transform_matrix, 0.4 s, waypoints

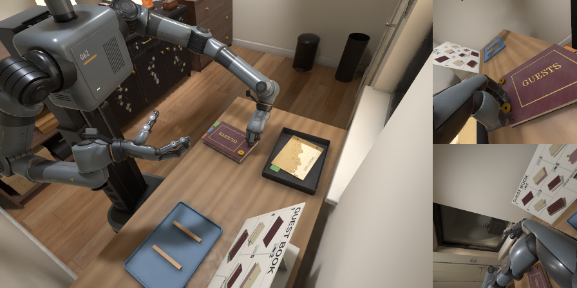R 430 -171 363, 41 89 21, 87 -31 -38, 96, tips 17 -13 122, 29 106 123, 6 107 125, -18 107 121. L 613 150 48, 2 1 -100, 19 98 2, 20, tips 16 -31 123, 25 -66 124, 6 -68 125, -13 -42 57. Camera 716 -585 812, -24 64 -73, 95 30 -5
right matrix: 0.269 0.871 0.410 0.430 -0.334 -0.315 0.889 -0.171 0.903 -0.376 0.206 0.363; gripper: 0.096; thumb: 0.017 -0.013 0.122; index: 0.029 0.106 0.123; middle: 0.006 0.107 0.125; ring: -0.018 0.107 0.121
left matrix: -0.982 0.188 0.017 0.613 0.189 0.982 0.015 0.150 -0.014 0.018 -1.000 0.048; gripper: 0.020; thumb: 0.016 -0.031 0.123; index: 0.025 -0.066 0.124; middle: 0.006 -0.068 0.125; ring: -0.013 -0.042 0.057

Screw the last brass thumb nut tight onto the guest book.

right matrix: 0.269 0.872 0.410 0.430 -0.333 -0.315 0.889 -0.171 0.904 -0.376 0.206 0.364
left matrix: -0.881 -0.474 -0.009 0.610 -0.474 0.881 0.010 0.151 0.003 0.013 -1.000 0.049; gripper: 0.034; thumb: 0.016 -0.022 0.124; index: 0.026 -0.072 0.124; middle: 0.006 -0.072 0.125; ring: -0.013 -0.040 0.065
